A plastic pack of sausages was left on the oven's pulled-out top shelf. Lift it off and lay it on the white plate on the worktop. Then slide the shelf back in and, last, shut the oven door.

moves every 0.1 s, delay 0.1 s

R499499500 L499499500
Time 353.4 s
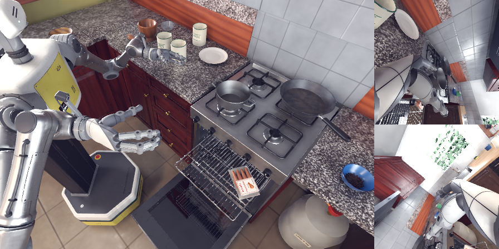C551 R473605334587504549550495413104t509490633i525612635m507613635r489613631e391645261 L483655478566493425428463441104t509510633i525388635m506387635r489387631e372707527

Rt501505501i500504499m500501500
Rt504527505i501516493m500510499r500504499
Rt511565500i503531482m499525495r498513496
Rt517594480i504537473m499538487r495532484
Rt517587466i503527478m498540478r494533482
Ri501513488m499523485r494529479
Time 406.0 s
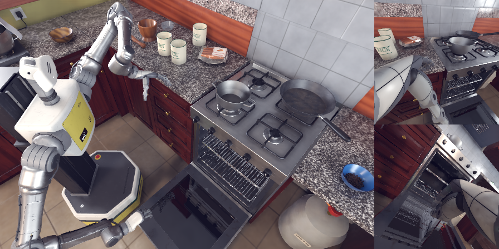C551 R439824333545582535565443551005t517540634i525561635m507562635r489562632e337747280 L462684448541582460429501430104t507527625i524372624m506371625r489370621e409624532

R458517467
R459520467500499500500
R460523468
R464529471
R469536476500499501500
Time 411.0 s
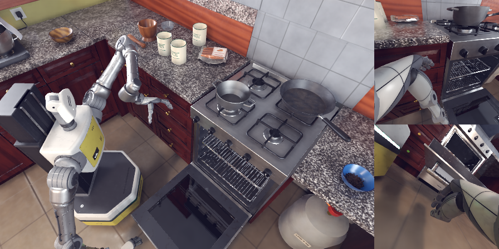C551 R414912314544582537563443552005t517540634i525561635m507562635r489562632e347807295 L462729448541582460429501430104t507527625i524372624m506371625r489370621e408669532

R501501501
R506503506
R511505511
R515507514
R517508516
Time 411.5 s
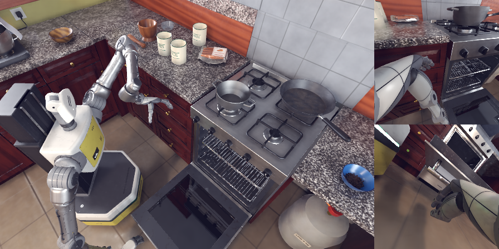C551 R417913317544582537563443552005t517540634i525561635m507562635r489562632e349809296 L462729448541582460429501430104t507527625i524372624m506371625r489370621e408669532

R519508518
R520509521
R523508523
R524505524
R522493521
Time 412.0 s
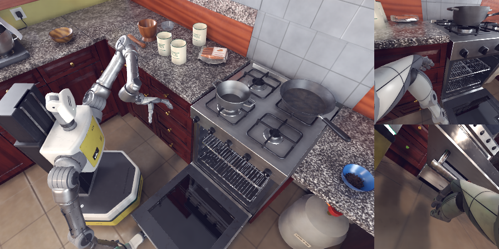C551 R428918328544582537563443552005t517540634i525561635m507562635r489562632e357814305 L462729448541582460429501430104t507527625i524372624m506371625r489370621e408669532

R517478516
R508463508
R506449506m500502501
R505440505 L498499502
R506438506m500504502
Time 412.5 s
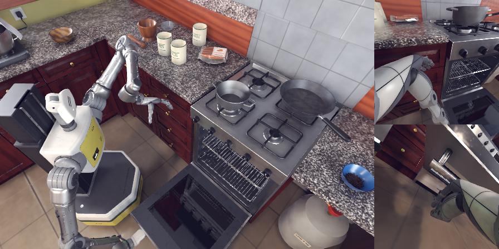C551 R432904332545581538563441551004t517540634i525561635m507559634r489562632e349809296 L462729447541582460429501430104t507527625i524372624m506371625r489370621e408669532

R508437507m500505502 L499500502
R509435508
R509434508m500505501 L499500501
R510434509
R512435511m500506501
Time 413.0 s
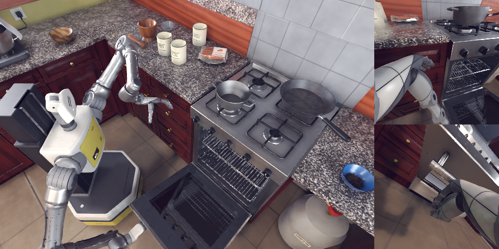C551 R434875334545581538563441551004t517540634i525561635m506559635r489562632e336795282 L462729448541582460429501430104t507527625i524372624m506371625r489370621e408669532

R514435513
R515435514
R516436515m500506501
R517437517
R519438519
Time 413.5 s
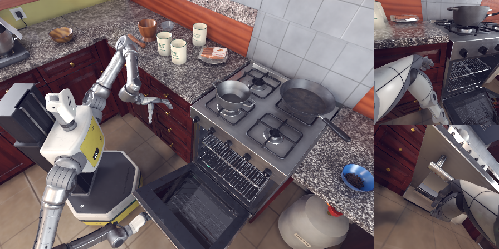C551 R440847340545581537563442551005t517540634i525561635m506560635r489562632e331785275 L462729448541582460429501430104t507527625i524372624m506371625r489370621e408669532

R520438520m500506502
R521439522499499500500
R523441524
R524443525m500507502
R526444527m501507502
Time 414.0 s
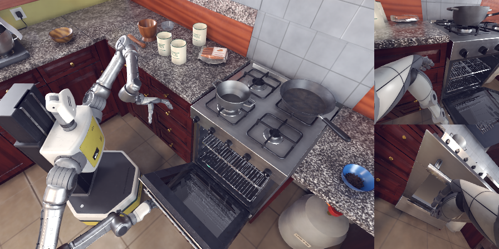C551 R451820349544581537563442551005t517540634i525561635m506560635r489562632e339783271 L462729448541582460429501430104t507527625i524372624m506371625r489370621e408669532

R527446528
R528447529m501507501
R528449530e557503503
R530451532m500508501
R531452533
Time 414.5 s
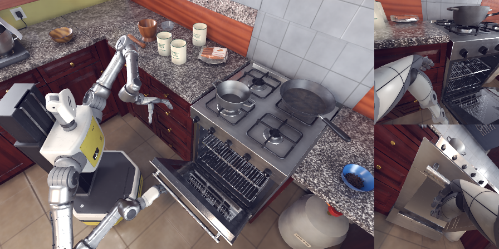C551 R464798363544582537564442551005t517540634i525561635m507560635r489562632e361785272 L462729448541582460429501430104t507527625i524372624m506371625r489370621e408669532

R532454534m500509502
R533457535
R535460536m501509503
R535462536
R535465536
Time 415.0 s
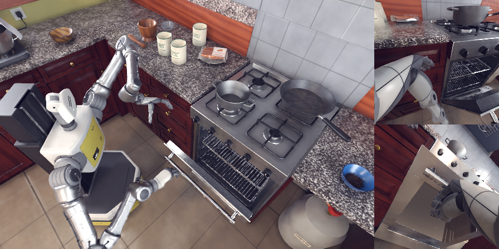C551 R482779380544582537564443552005t517540634i525561635m506561635r489562632e393786281 L462729448541582460429501430104t507527625i524372624m506371625r489370621e408669532

R535468537
R534472535
R531475532
R528480528m500506501
R525485526
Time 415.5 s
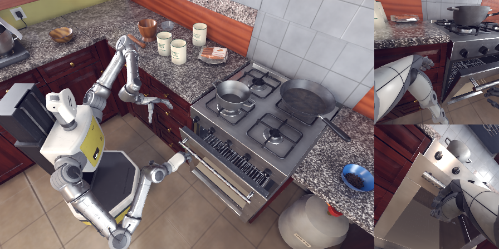C551 R499766397544582537563443552007t517540634i525561635m507565637r489562632e419780297 L462729448541582460429501430104t507527625i524372624m506371625r489370621e408669532

R522489523m500502500
R519491520m500498499
R516493516m500494499
R512494512m500494499
R506496506
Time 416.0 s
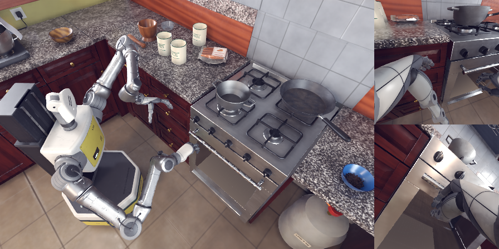C551 R509761408544582537563443552007t517540634i525561635m507565636r489562632e431776309 L462729448541582460429501430104t507527625i524372624m506371625r489370621e408669532

hold
hold
hold
hold
R496500492
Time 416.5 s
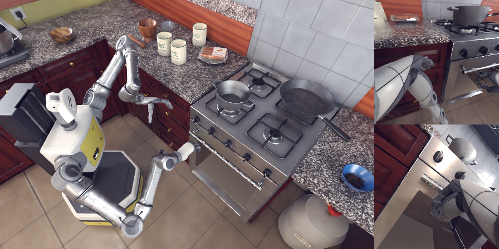C551 R510761409544582537563443552005t517540634i525561635m507562636r489562632e433775310 L462729448541582460429501430104t507527625i524372624m506371625r489370621e408669532

R491502483t500498500i500502500m500501500r500502500
R486503473t499495500i500505500m500505500r500505500
R483503467t499492500i500508500m500508500r500509500
R482504462t498490500i500511500m500510500r500509500
R481505461t498489500i500511500m500511500r500509500
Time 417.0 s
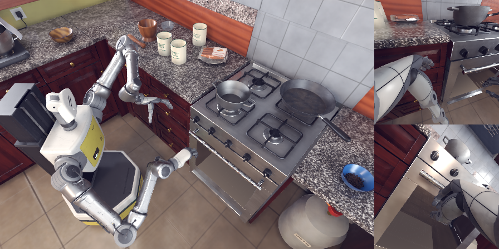C551 R505762397544582537563442552017t516534634i525567635m507568636r489568632e426776301 L462729448541582459429500430104t507527625i524372624m506371625r489370621e408669532

R482504464t498488500i500512500m500511500r500510500
R484503469t498488500i500511500m500511500r500511500
R487503475t498488500i500511500m500511500r500512500
R490502481t498489500i500511500m500511500r500513500
R494501489t498489500i500511500m500512500r500512500
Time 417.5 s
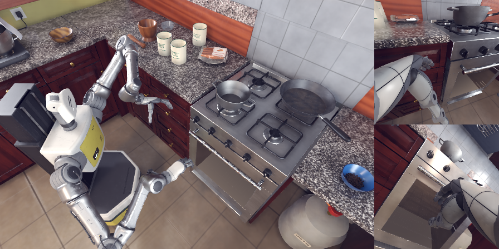C551 R497765381544582537563442552052t513517634i525585635m507585636r489584632e412775286 L462729448541582460429500430104t507527625i524372624m506371625r489370621e408669532

Rt498489500i500511500m500512500r500512500
Rt498489499i500511500m500511500r500511500
Rt498489499i500511500m500511500r500511500
Rt498489499i500510500m499511499r500511499
Rt498489499i500511499m499511499r500510499
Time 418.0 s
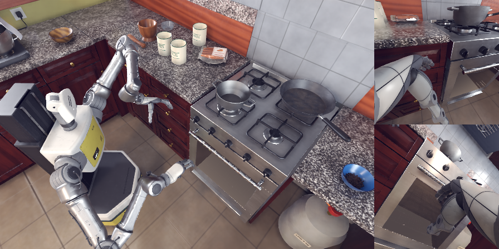C551 R496765379544582537563443552086t510500634i525602636m507603636r489603632e410774283 L462729448541582460429501430104t507527625i524372624m506371625r489370621e408669532

Rt499492499m500508499r500509500
Ri500505499m500505500r500505500 L499499500
Ri500502500
Rt500499500
hold
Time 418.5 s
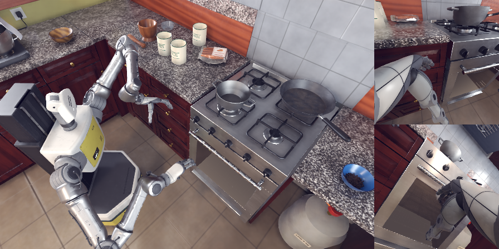C551 R496765379544582537563443552104t509490633i525613635m506613635r489613631e410774283 L462729448541582460429501430104t507527625i524372624m506371625r489370621e408669532

hold
hold
hold
hold
hold
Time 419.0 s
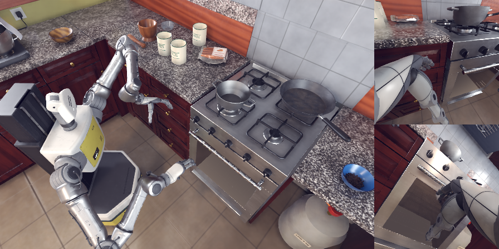C551 R496765379544582537563443552104t509490633i525613635m506613635r489613631e410774283 L462729448541582460429501430104t507527625i524372624m506371625r489370621e408669532

hold
hold
hold
hold
hold
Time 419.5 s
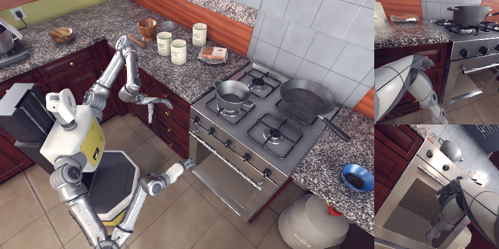C551 R496765379544582537563443552104t509490633i525613635m506613635r489613631e410774283 L462729448541582460429501430104t507527625i524372624m506371625r489370621e408669532

done
